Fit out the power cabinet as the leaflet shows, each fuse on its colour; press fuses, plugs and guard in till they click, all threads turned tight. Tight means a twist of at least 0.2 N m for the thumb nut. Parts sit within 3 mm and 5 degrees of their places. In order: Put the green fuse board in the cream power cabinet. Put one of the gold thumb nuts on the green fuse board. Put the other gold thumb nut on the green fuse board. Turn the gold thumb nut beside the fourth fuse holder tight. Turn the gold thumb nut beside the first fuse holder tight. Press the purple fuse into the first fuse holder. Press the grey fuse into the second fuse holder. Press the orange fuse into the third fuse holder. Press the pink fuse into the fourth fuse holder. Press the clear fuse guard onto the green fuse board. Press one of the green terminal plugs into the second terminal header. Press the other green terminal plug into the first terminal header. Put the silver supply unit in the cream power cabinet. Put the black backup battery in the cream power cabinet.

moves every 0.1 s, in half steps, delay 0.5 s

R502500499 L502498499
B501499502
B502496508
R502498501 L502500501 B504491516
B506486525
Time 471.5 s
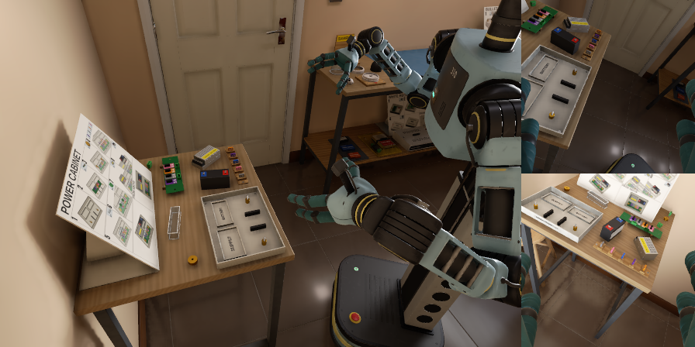C539 R556607512427543447434473570112t519434631i519566631m481566631r481434631e657629533 L533605370469542585581465547112t519566631i519434631m481434631r481566631e611626335

B508482533
B510478542
B513474549
B515470556
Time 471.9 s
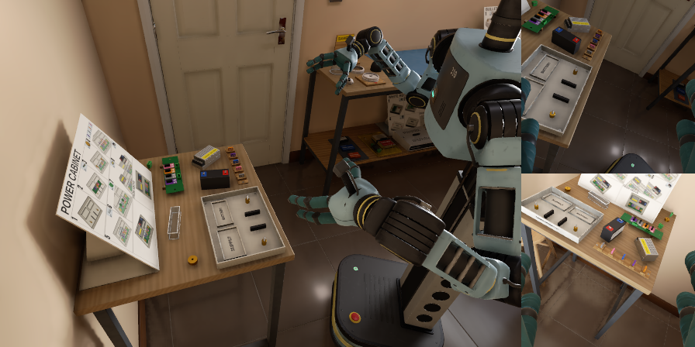C539 R554606511428543446432473568112t519434631i519566631m481566631r481434631e654629535 L534605368467542585580465548112t519566631i519434631m481434631r481566631e613626336

B516467562
B518464568
B520461573
B521459578
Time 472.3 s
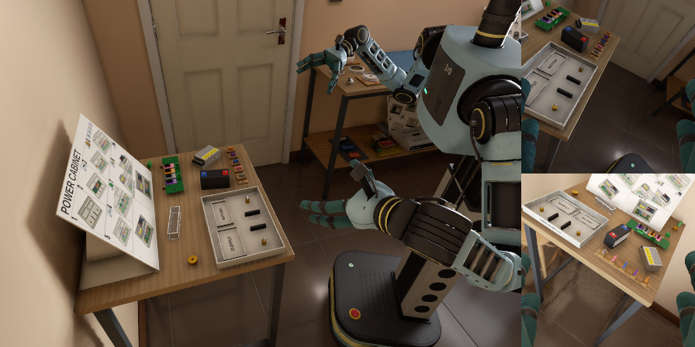C539 R544606510435543438425473560112t519434631i519566631m481566631r481434631e641629545 L541605366458542580574465557112t519566631i519434631m481434631r481566631e622626342

B522457582
B524455585
B524454587
B524454588
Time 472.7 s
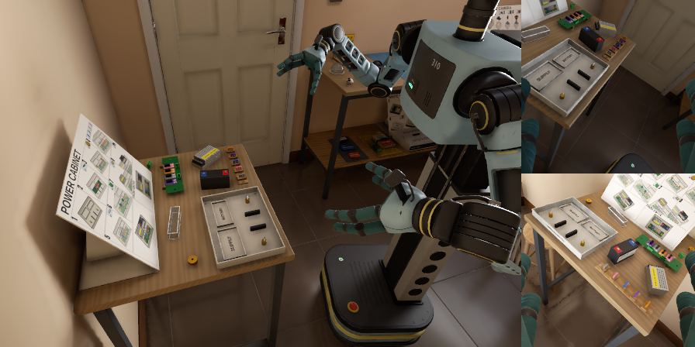C539 R528606505447543427415473545112t519434631i519566631m481566631r481434631e616629557 L551605363443542571562465570112t519566631i519434631m481434631r481566631e636626355

B525454588
R502500499 B525454588
B524455587
B523456585
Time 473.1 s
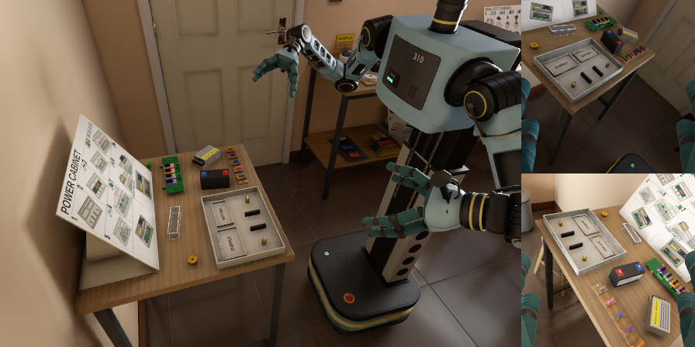C539 R508606494466543416407473523112t519434631i519566631m481566631r481434631e581629566 L565605362428542555544465583112t519566631i519434631m481434631r481566631e649626375

B522457581
B521459577
B520461573
B519464568
